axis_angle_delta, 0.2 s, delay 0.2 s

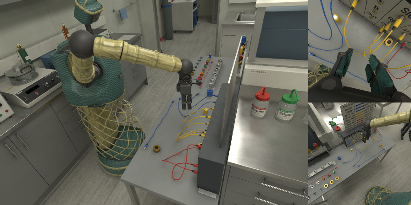R 770 -306 199, 4 1 -100, 11 -99 0, 47. Camera 914 -1163 875, -30 74 -60, 95 28 -12

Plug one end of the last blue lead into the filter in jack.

position: -6.2 9.4 -1.8; rotation: 0.01 0.00 1.00 32.5
